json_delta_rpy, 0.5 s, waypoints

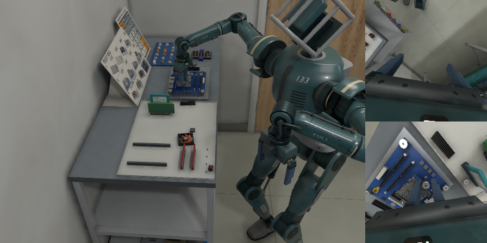R 253 -592 942, 0 0 -100, 91 41 0, 26. L 413 262 1115, 0 0 -100, 0 100 0, 110. Base. Camera 1015 811 1916, -37 -70 -62, -87 50 -4

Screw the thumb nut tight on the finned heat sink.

{"right": {"rotation": {"roll": 0.0, "pitch": 0.0, "yaw": 31.4}, "grip": 0.12}, "left": {"position": {"x": 0.0, "y": 0.0, "z": 0.1}}, "base": {"forward": 0.2, "left": 0.1, "turn_left": 0.0}}
